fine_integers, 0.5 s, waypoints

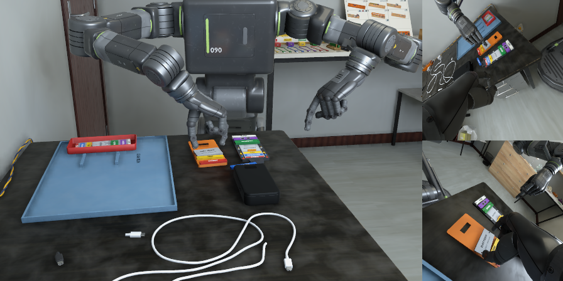R 508 -39 788, 0 0 -100, -35 94 0, 34, tips 15 13 124, 15 80 125, 6 43 74, -10 40 66, -21 39 59. L 464 265 822, -3 11 -99, -29 95 11, 0, tips 33 -77 94, 28 -109 121, 6 -41 64, -10 -37 59, -22 -37 55. Base. Camera 1502 31 1161, -94 -6 -35, -6 100 -1
50765,-3912,78846,5558,-30918,-57,3372,1488,1310,12435,1489,8030,12535,638,4332,7399,-984,4013,6593,-2139,3923,5942,46391,26494,82211,4657,-30919,-1786,0,3318,-7738,9447,2838,-10941,12135,563,-4053,6423,-976,-3716,5893,-2207,-3746,5465,0,0,0

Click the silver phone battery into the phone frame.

50676,-3998,77445,5551,-30928,3,3425,1484,1264,12410,1487,8012,12534,638,4362,7352,-985,4009,6643,-2122,3928,5924,46393,26498,82190,4657,-30919,-1787,0,3327,-7762,9438,2832,-10946,12131,567,-4030,6471,-970,-3722,5947,-2164,-3750,5464,-1,0,-2
